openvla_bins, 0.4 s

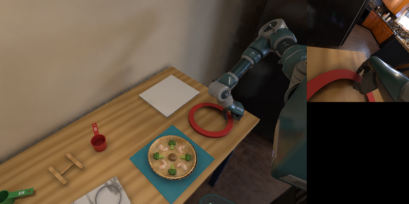R 383 77 997, 0 70 72, 100 -3 2, 11, tips 15 28 124, 15 64 125, 6 43 72, -10 40 63, -21 39 57. Base. Camera 1603, 0 -70 -72

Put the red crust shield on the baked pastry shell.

127 112 110 127 124 131 0 128 128 128 128 128 128 128 128 125 128 128 125 128 128 126 128 128 128
